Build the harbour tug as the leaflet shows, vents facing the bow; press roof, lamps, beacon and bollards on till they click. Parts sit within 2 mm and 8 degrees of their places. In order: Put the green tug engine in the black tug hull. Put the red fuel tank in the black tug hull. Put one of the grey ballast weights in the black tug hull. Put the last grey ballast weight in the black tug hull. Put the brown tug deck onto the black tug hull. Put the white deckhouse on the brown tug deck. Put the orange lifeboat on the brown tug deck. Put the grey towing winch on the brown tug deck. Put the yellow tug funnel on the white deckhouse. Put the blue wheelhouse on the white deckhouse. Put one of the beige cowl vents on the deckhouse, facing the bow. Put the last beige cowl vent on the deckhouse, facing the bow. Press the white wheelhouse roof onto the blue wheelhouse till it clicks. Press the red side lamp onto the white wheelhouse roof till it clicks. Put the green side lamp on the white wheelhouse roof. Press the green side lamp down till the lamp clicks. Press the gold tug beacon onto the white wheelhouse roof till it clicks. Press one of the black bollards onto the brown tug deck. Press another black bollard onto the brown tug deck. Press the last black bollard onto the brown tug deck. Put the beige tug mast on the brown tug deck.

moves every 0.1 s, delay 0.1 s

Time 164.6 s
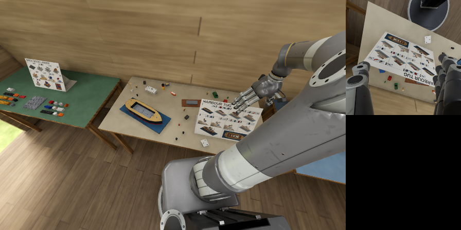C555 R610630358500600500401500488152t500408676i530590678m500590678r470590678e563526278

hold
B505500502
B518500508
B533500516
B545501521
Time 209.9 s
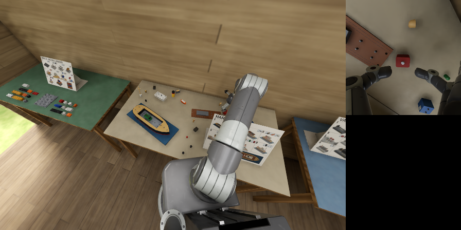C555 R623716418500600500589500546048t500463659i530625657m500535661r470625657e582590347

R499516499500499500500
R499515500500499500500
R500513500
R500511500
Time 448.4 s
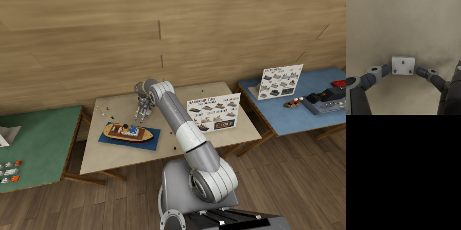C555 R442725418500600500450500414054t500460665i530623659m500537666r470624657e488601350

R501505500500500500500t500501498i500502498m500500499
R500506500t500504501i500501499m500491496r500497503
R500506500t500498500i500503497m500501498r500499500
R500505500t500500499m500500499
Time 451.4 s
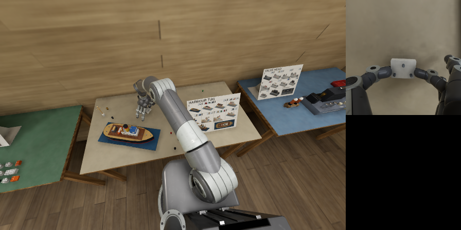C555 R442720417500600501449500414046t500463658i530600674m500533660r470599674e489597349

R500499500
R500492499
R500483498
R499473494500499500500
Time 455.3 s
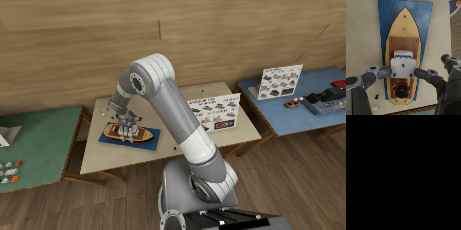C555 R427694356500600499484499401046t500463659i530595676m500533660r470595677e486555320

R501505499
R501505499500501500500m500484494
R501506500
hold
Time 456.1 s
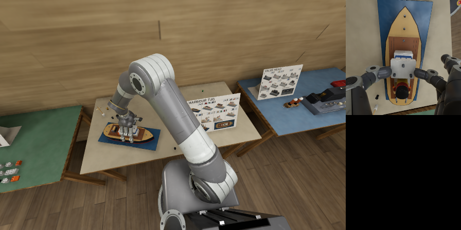C555 R427695356500600500483500401046t500463658i530595676m500533660r470595677e486555320

R501497500
R500497500
hold
R500499500
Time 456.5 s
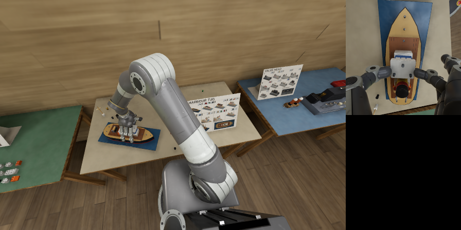C555 R427694356500600500483500401046t500463659i530595676m500532660r470595677e486554320

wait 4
R500502500t500505498m500492497
R500503500t500500499m500499500
R500502500t500499502m500502500
Rt500497505m500503502
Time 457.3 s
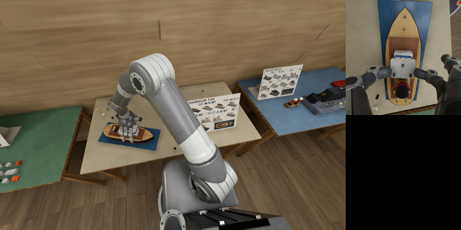C555 R427695356500600500483500401046t500463659i530595676m500532660r470595677e486555320

hold
Ri500502499m500503503r500502499
R500496500t500498502
R500491500t500500501m500501502
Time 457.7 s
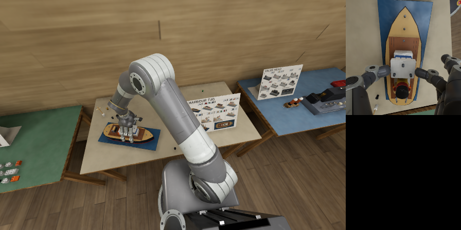C555 R427695356500600500483500401053t500459664i530595675m500536662r470595676e486555320

R501486500t500501498i500508497m500501502r500508496
R501483500i500514492r500516491e504491492
R500483500t500501498i500517490r500519489
R499485499i500516489r500518488
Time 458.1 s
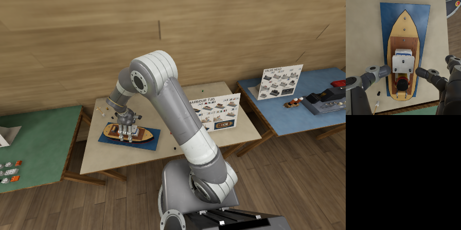C555 R427688356500600500483500401053t500460663i530605671m500537664r470606671e488551318

R500492500i500512492r500513490
Ri500509493r500509493
R500500500i500507494
Rr500503497
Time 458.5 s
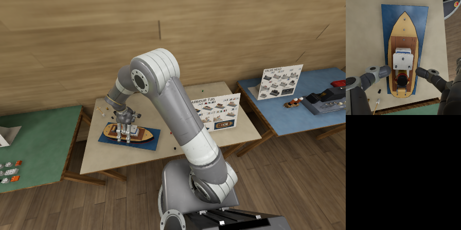C555 R427685356500600500483500401053t500460662i530620660m500537664r470622659e489550317

hold
Rr500501499
Rt500498502i500501500m500503502
Rt500486511m500514510
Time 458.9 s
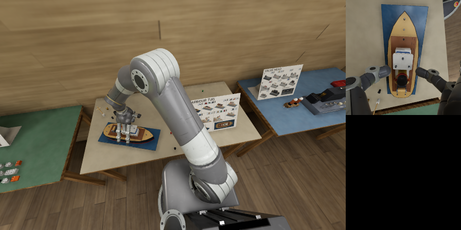C555 R427685356500600500483500401053t500460662i530624657m500537665r470624657e489550317

Rt500467516m500533515
Rt500458513m500545511
Rt500462504m500538503
Rt500476499
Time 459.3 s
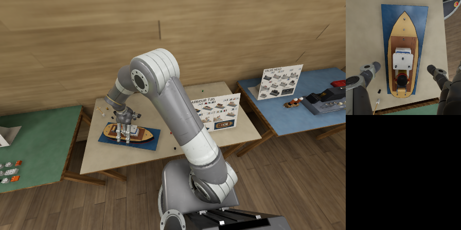C555 R427685356500600500483500401128t500425679i530625657m500577680r470625657e489550317

Rt500489498
Rt500495498m500502500
hold
R501499500t500506499m500491500
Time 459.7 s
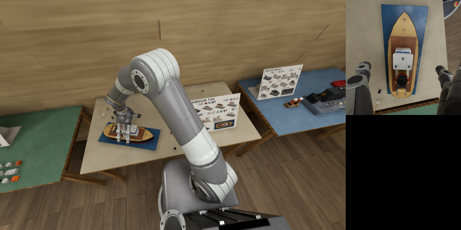C555 R427685356500600500483500401152t500409677i530625657m500591678r470625657e489550317

R502498500t500511499m500488500
R504499501t500511500m500489500
R507500501t500510500m500489500
R509501501t500508500m500489500
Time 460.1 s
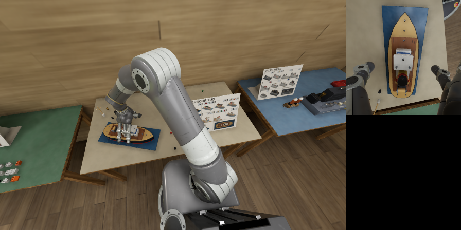C555 R428685357500600500483500401135t500419676i530625657m500578678r470625657e489549317

R511502501t500507500m500489500
R513503501500501500500t500506500m500489500
R515503502t500506500m500489500
R518505502499502500500t500507500m500489500
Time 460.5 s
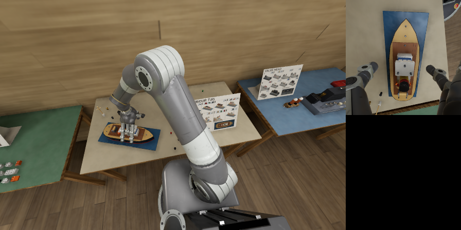C555 R433686357500600500482500402114t500427677i530625657m500565678r470625657e492548317

R519506502499502500500t500508500m500489500
R520507502500502500500t500508499m500489500
R522508502500503500500t500509499m500488500
R524509502499504500500t500509500m500488500
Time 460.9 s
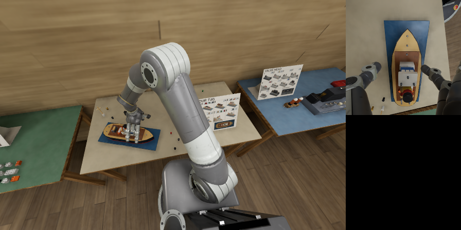C555 R442689358499600499479499402092t500436676i530625657m500551678r470625657e495547318

R524509503499504500500t500509500m500488500
R524509504499504500500t500509500m500488500
R525509503499504500500t500509500m500488500
R525509502499504500500t500510500m500487500
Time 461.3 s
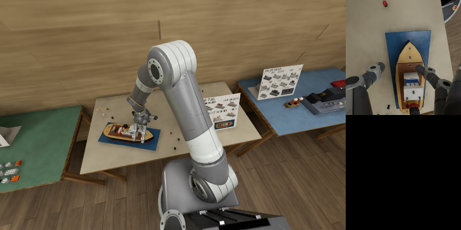C555 R453693359499600498473498404068t500445676i530625657m500537678r470625657e499546320

R524509503499504500500t500512500m500494500
R524510503499505500500t500512500m500494500
R524510503499505500500t500512500m500496500e507501505
R524510502499504500500t500512500e507501506
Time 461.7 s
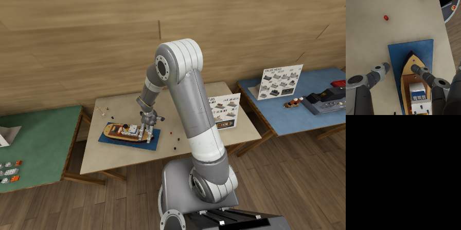C555 R463697360499600496466496406047t500457676i530625657m500528678r470625657e504546323

R524510503499504501500t500513500e509502507
R524511503499504501500t500502499m500496499e510503508
R524511502499505500500t500508497i500497502m500486495r500495504e511504509
R524511503499504500500t500502500i500500499m500499500r500500501e511504509
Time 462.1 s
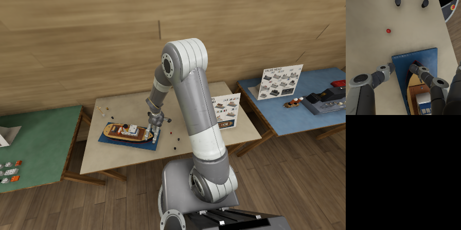C555 R474702362498600495460494408032t500468676i530625657m500524678r470625657e507547326

R524511503499504500500t500509498i500499501m500493497r500497502e510504509
R523511503500504500500t500500501i500504496m500508502r500503498
R523512502500503500500t500502501i500503497
R522513502499503500500i500505496
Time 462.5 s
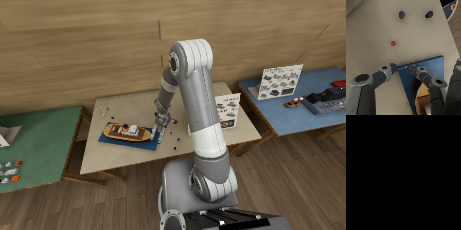C555 R484707363497600494455494411024t500473675i530621660m500520676r470624658e512549331

R520513503499503501500m500503501
R518512502500502501500i500505496
R515511501500501500500i500504496
R512510501i500502498
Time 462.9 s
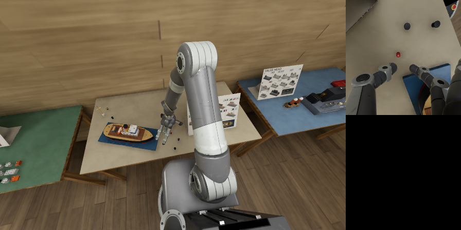C555 R493713364496600493452492413028t500473676i530624658m500525678r470624658e517553335

R509510501
R507510501
R504508501
R501505500
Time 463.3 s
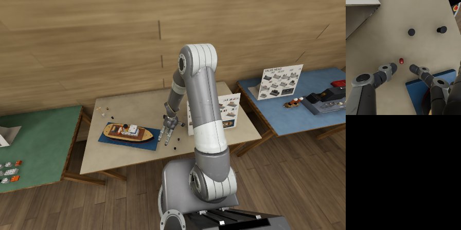C555 R496717364496600493452492413028t500473676i530625657m500525678r470624658e519556339

R500502500
hold
hold
R500504501500501500500
R500509501
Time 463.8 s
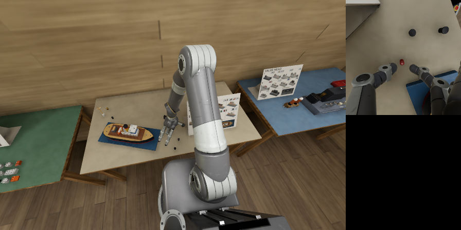C555 R497718364496600493452492413028t500473676i530625657m500525678r470624658e518557340

R500512501
R500511500
R500509500501500500500
R500508500
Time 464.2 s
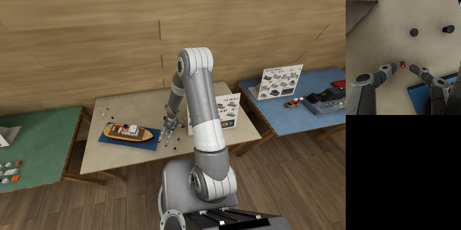C555 R497722364496600493451492413028t500473676i530625657m500525678r470624658e518560342

R500506500
R500504501
hold
hold
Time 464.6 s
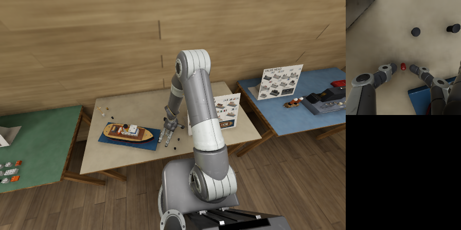C555 R496725365496600494451493413028t500473676i530625657m500525678r470624658e517562344

hold
Rt500505500m500495500
hold
Rt500505500
Rt500505500m500495500
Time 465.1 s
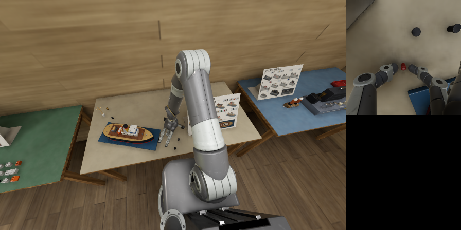C555 R496725365496600494451493413021t500477676i530625657m500521678r470624658e516562344

Rt500505500m500495500
Rt500505500m500495500
Rt500505500m500495500
Rt500505500m500495500
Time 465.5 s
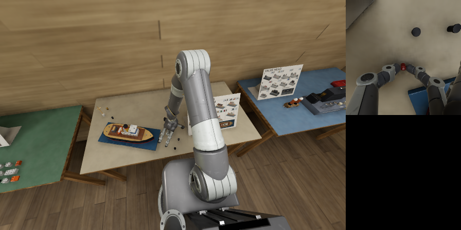C555 R496725365496600494451493413011t500482676i530625657m500516678r470624658e516562344

R500497500t500503499i500499501m500495498
R500494500t500507496i500494505m500487494r500497502
R500490500t500512494i500493506m500479490r500493506
R500487500t500513494i500493506m500479490r500491508
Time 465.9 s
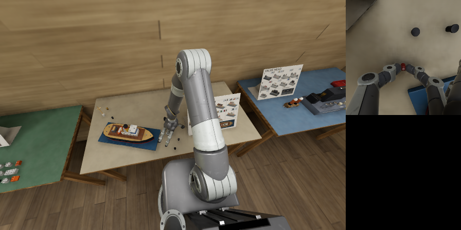C555 R496724365496600494451493413007t500483676i530622659m500514678r470621660e517561343

R500485499t500514495i500492506r500492506
R500485499i500492506r500494504
R500487500i500492506r500494504
R500489500i500492505r500493504
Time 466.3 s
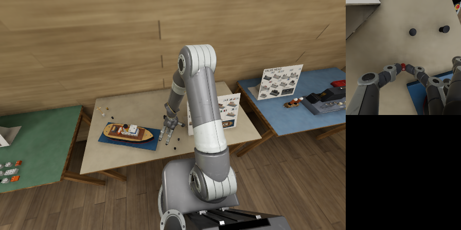C555 R496717365496600494451493413006t500484675i530613666m500514677r470611668e518556339

R500494500i500492505r500493504
Rt500513494i500493504r500494503
Ri500493504r500494503
Ri500494503r500494503
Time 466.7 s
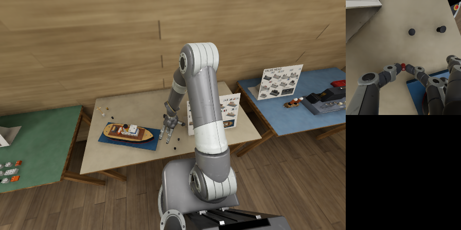C555 R496715365496600494451493413006t500484675i530604672m500514677r470603672e519554338

R499499500i500495503m500479491r500494503
R495495500
R490490500i500497501r500496502
R481485499500499500500
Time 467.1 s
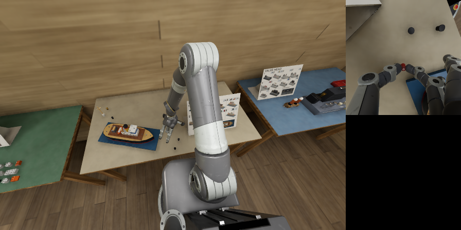C555 R495713365496600494451493413006t500484675i530599675m500514678r470597675e519554337

R471481498500497500500e484490486
R460477498500494500500i500498501
R452475498499492500500
R449474498499491500500
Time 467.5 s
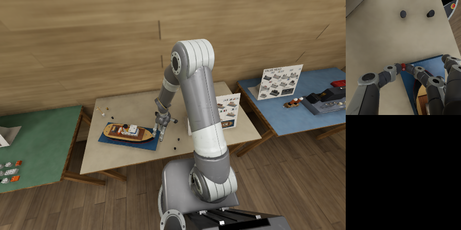C555 R481705364496600494456493410006t500484675i530596676m500514678r470595676e513550331

R448474498500491500500
R447474498500490500500
R446474498500490500500
R445476498500490500500e478503491
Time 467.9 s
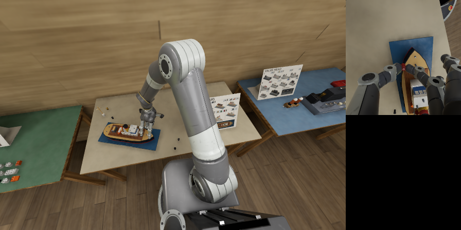C555 R457693363498600493470493405006t500484675i530595677m500514678r470595676e506547326

R446478498500491500500e477506493
R448481498500493500500e479508496
R454486498500495500500e480510499
R465497498499497500500e482512501
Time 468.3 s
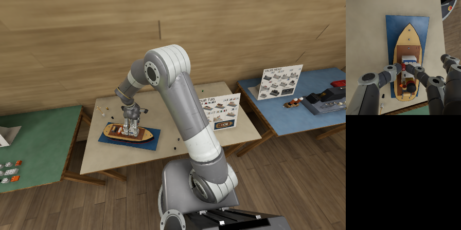C555 R434683362499600493482493402006t500484675i530595677m500514678r470595676e496550323

R477505499
R489505500500500501500
hold
hold
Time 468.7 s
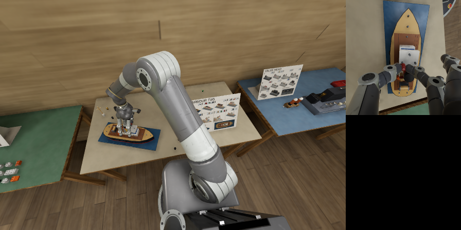C555 R425684362499600492484492402006t500484675i530595677m500514678r470595676e490554323

hold
R500502500500500501500
R500504501
R501505501500500501500
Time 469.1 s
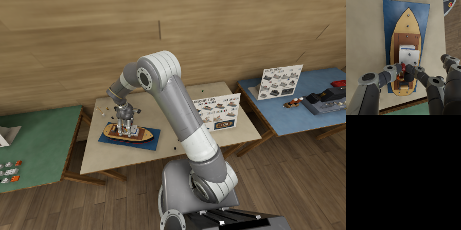C555 R425685362498600492484492402006t500484675i530595677m500514678r470595676e490554324

R501504500
R501504500
R500505500
R500505500
